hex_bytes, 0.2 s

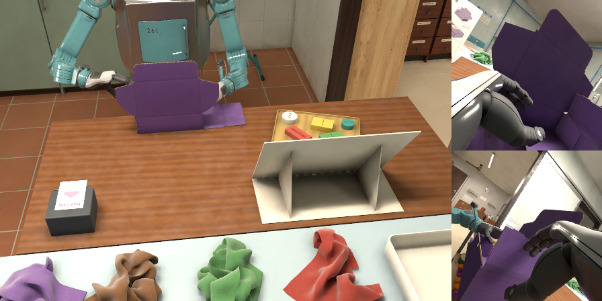R -353 915 1443, 70 72 0, 69 -67 -28, 66, tips 15 6 124, 22 88 126, 4 87 125. L -124 946 1446, -95 19 -24, -20 21 96, 41, tips 15 -19 124, 21 -75 125, 4 -75 126. Base. Camera 1866, 0 63 77, 100 0 0

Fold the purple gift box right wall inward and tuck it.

7DF87E8A08808396494E480080080080080080080080080080080080080080080082B800800800800800800800800800800800800
